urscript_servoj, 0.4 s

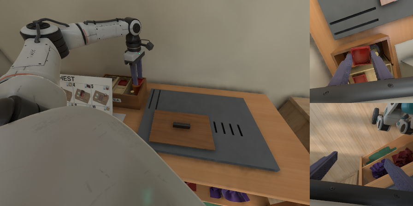R joints 13 100 24 131 -56 110 -132, 252 -350 302, 0 0 -100, 0 100 0, 128. L joints 114 76 -117 76 96 -88 118, 438 567 146, 0 0 -100, -87 -50 0, 49. Torso joints 359. Base. Head 49 44. Camera 124 62 532, 47 54 -69, 75 -66 0
servoj([0.2311, 1.7428, 0.4180, 2.2849, -0.9854, 1.9233, -2.3024]) # right
rq_move(0) # right
servoj([1.9954, 1.3262, -2.0453, 1.3207, 1.6826, -1.5341, 2.0630]) # left
rq_move(158) # left
set_torso([0.359])
set_base([0.000, 0.000, 0.0000])
set_head([0.8550, 0.7665])

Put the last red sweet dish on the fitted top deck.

servoj([0.2398, 1.7299, 0.4171, 2.2869, -0.9888, 1.9340, -2.2989]) # right
servoj([1.9942, 1.3225, -2.0452, 1.3234, 1.6817, -1.5353, 2.0689]) # left
rq_move(178) # left
set_base([0.000, 0.000, 0.1403])
